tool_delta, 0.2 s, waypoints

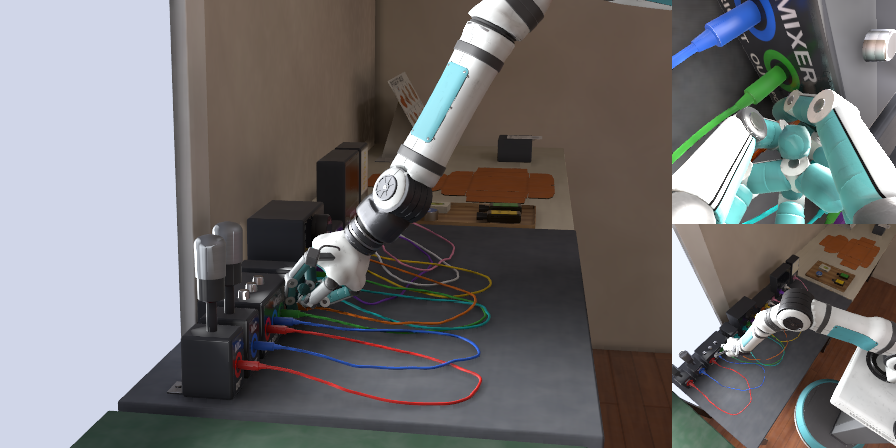R -62 479 1582, -64 74 19, 5 -21 98, 15, tips 0 14 125, 5 -8 143, 1 15 145, 15 -11 103, 22 8 80. Base. Camera 519, 0 21 98, 100 0 0

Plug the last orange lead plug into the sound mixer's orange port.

R502498500500500500521t500514476i525509508m524505505r498494490l498498514 B500500500
